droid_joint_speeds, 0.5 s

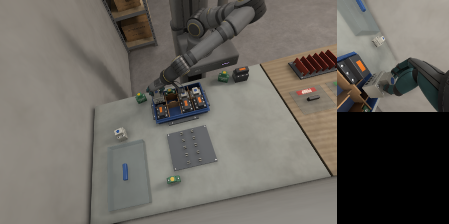R joints -43 58 -88 125 25 33 33, 309 -287 136, -26 -14 -96, 3 -99 14, 23, tips 12 21 104, 17 56 105, 3 56 105. Torso joints 535. Base. Camera 781 -211 773, -48 -5 -87, 19 97 -17

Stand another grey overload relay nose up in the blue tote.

[0.14, 0.15, 0.30, -0.02, 0.10, -0.13, 0.11, 0.90, 0.000, 0.000, 0.000, 0.000, 0.000, 0.000, 0.000, 0.000, 0.000, 0.000, 0.000, 0.000, 0.000]
